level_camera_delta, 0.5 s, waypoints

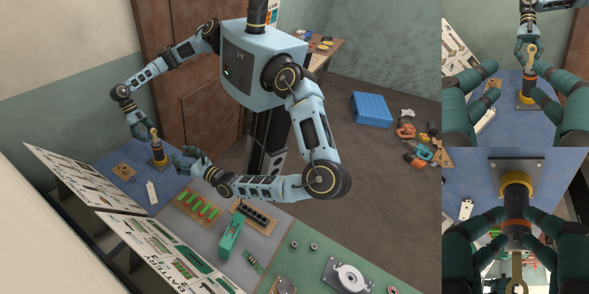R -317 679 768, 44 84 -33, 59 0 81, 16, tips 19 -17 131, 19 16 131, -19 16 131, -19 -16 131. L -137 596 577, -80 0 60, 60 0 80, 36, tips 18 26 131, 19 -26 131, -19 -26 131, -19 26 131. Base. Camera 1675, 1 69 72, 100 -2 0

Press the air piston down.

R492495507513500517499t500501500i500500500m500500500r500500500 L500500500500500500499t500501500i500500500m500499500r500501500 B500500499
